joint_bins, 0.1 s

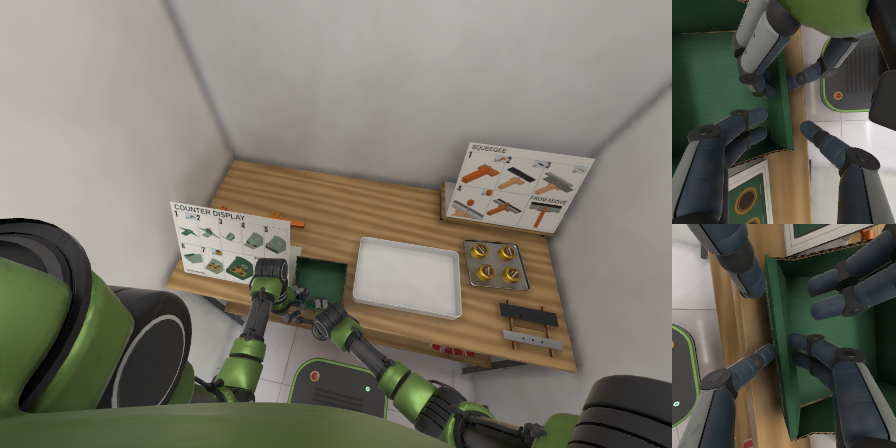R joints -57 -3 76 12 -62 41, 340 133 29, 59 32 -74, 78 0 62, 13, tips 0 -16 145, 12 13 145, -12 15 145. L joints 6 -16 97 6 -108 -23, 328 188 64, 22 -33 -92, -95 15 -28, 36, tips 0 27 145, 12 -26 146, -12 -26 146. Torso joints 830. Base. Head 12 58. Camera 100 15 1002, 52 11 -85, 21 -98 0

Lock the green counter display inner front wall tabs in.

128 128 128 128 128 128 1 128 128 128 128 128 128 128 128 128 128 130 122 129 133 129 59 128 125 127 128 130 127 128 130 127 128 128 128 128 128 128
